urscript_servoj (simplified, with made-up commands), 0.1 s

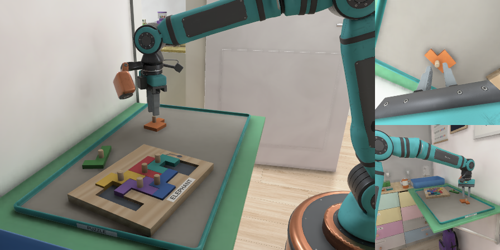R joints 4 13 95 0 72 -38, 775 -48 59, 1 0 -100, -56 83 0, 27. Camera 579 888 416, 8 -91 -40, -100 -9 0
servoj([0.0678, 0.2220, 1.6572, 0.0012, 1.2532, -0.6681])
rq_move(193)

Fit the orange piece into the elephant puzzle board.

servoj([0.0683, 0.2235, 1.6632, 0.0014, 1.2456, -0.6686])
